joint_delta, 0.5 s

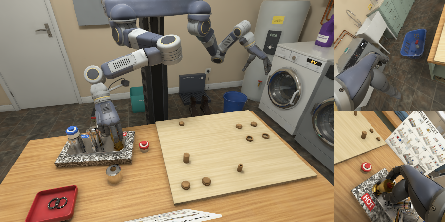R joints -16 83 108 109 -40 -83 -104, 434 -378 79, 1 -1 -100, 100 3 1, 39, tips 15 18 124, 24 71 125, 6 71 126, -10 43 56, -22 42 51. L joints 99 48 -67 128 36 -101 35, 348 424 169, 0 0 -100, -80 -60 0, 96, tips 15 12 123, 21 -106 124, 4 -106 125, -13 -107 122, -28 -104 102. Torso joints 563. Base. Camera 1005 -417 539, -76 34 -55, 42 91 -2

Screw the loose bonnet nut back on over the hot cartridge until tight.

R516485471439472445464520t500491500i500510500m500511500r500499504l501498506 L500500500499500500500500 B500500500
